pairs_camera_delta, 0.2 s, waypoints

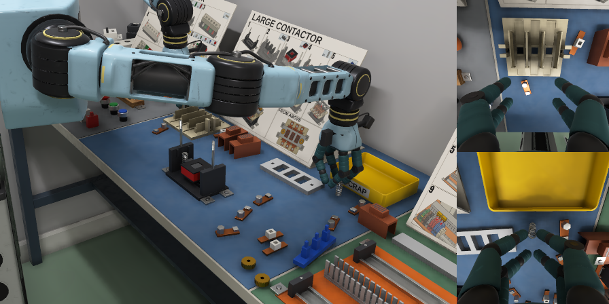R 228 55 1261, -3 89 46, 60 39 -70, 12, tips 19 -15 131, 19 13 131, -19 8 131, -19 -10 131. L -133 -144 1517, -2 89 46, 60 38 -70, 66, tips 19 41 131, 19 -41 131, -19 -41 131, -19 41 131. Base. Camera 681, 3 -88 -47

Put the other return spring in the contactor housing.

R: position x=+0 y=+0 z=+0 grip=-1 thumb thumb_x=+0 thumb_y=+0 thumb_z=+0 index index_x=+0 index_y=+0 index_z=-1 middle middle_x=+0 middle_y=-4 middle_z=+0 ring ring_x=+0 ring_y=+4 ring_z=+0 | L: position x=+0 y=+0 z=+0 grip=+1 thumb thumb_x=+0 thumb_y=+1 thumb_z=+0 index index_x=+0 index_y=+0 index_z=+0 middle middle_x=+0 middle_y=+0 middle_z=+0 ring ring_x=+0 ring_y=+0 ring_z=+0 | base forward=+0 left=+0 turn_left=+0.0
